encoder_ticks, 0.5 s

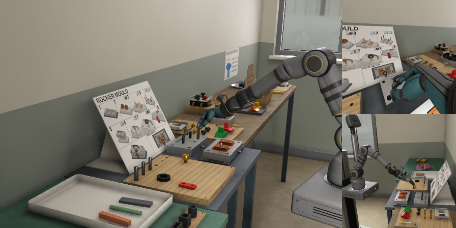R joints -5 23 -7 104 100 10 -45, 625 49 105, 38 57 -73, 82 -57 -2, 2, tips 13 28 104, 13 47 106, 6 37 53. Torso joints 493. Base. Camera -260 1368 557, 60 -76 -25, -78 -62 2
1991,2315,1969,3237,3183,2157,1536,2,13,28,104,13,47,106,6,37,53,493,0,0,2048

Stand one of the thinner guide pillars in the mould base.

2042,2300,1860,3281,3319,2182,1416,0,14,40,101,15,35,101,6,37,53,493,0,0,2048
